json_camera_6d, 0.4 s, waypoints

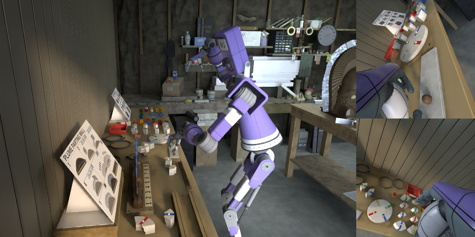R 123 -358 1936, -2 96 28, -100 -4 9, 96, tips 15 -12 123, 21 106 124, 4 106 125, -13 107 122. L -44 213 1779, -32 94 12, 55 29 -79, 22, tips 16 -21 107, 17 -73 108, 7 -43 74, -10 -40 66. Base. Camera 737, 1 -96 -28
{"right": {"position": [0.123, -0.358, 1.936], "rotation": [-0.097, 0.275, -0.956, -0.995, -0.042, 0.089], "gripper": 0.096, "thumb": [0.015, -0.012, 0.123], "index": [0.021, 0.106, 0.124], "middle": [0.004, 0.106, 0.125], "ring": [-0.013, 0.107, 0.122]}, "left": {"position": [-0.044, 0.213, 1.779], "rotation": [0.773, 0.188, 0.606, 0.546, 0.290, -0.786], "gripper": 0.022, "thumb": [0.016, -0.021, 0.107], "index": [0.017, -0.073, 0.108], "middle": [0.007, -0.043, 0.074], "ring": [-0.010, -0.040, 0.066]}, "base": [0.000, 0.000, 0.000]}

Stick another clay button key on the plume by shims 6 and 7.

{"right": {"position": [0.123, -0.358, 1.936], "rotation": [-0.097, 0.275, -0.956, -0.995, -0.042, 0.089], "gripper": 0.096, "thumb": [0.015, -0.012, 0.123], "index": [0.021, 0.106, 0.124], "middle": [0.004, 0.106, 0.125], "ring": [-0.013, 0.107, 0.122]}, "left": {"position": [-0.037, 0.227, 1.791], "rotation": [0.772, 0.183, 0.609, 0.546, 0.301, -0.782], "gripper": 0.014, "thumb": [0.017, -0.025, 0.107], "index": [0.018, -0.065, 0.108], "middle": [0.007, -0.043, 0.074], "ring": [-0.010, -0.040, 0.066]}, "base": [0.000, 0.000, 0.000]}
